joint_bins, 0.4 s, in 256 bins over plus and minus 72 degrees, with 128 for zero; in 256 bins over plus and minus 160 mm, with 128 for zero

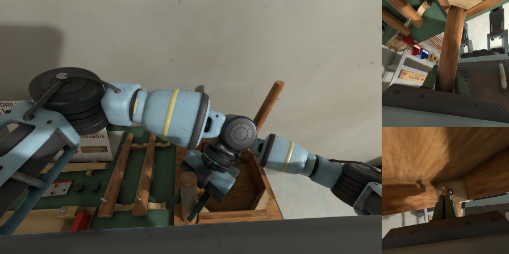R joints 70 39 -74 99 112 -74 -87, 335 -72 90, -55 61 -57, -74 -67 0, 3. L joints 116 -5 -102 97 134 -106 -123, 241 7 256, -54 54 -65, -71 -71 0, 36. Torso joints 443. Base. Camera 171 -3 613, 66 -3 -75, -5 -100 0

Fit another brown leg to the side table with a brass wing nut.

126 127 126 130 126 128 127 0 126 128 127 128 126 128 127 62 128 128 128 128
